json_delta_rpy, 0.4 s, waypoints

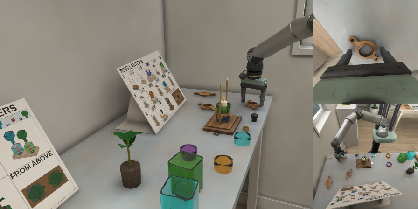R 385 -553 23, 0 1 -100, 93 -36 0, 86. Base. Camera 209 742 489, 45 -83 -34, -89 -46 -6

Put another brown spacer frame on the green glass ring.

{"arm": {"position": {"x": -0.2, "y": -0.1, "z": -8.7}, "rotation": {"roll": -0.1, "pitch": 0.0, "yaw": 0.0}}}
